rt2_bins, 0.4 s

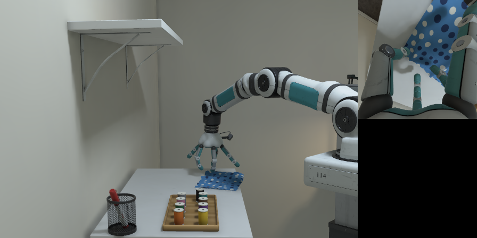R -113 -743 991, -2 -10 -99, 92 39 -6, 64, tips 0 -40 147, 111 -36 131, 25 33 147, -23 32 147, -112 -37 129. Camera 1167 538 1410, -65 -75 -12, -75 66 -2

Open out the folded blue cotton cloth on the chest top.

0 143 167 130 139 125 147 114 128 116 128 128 128 128 134 137 128 122 137 128 128 128 128
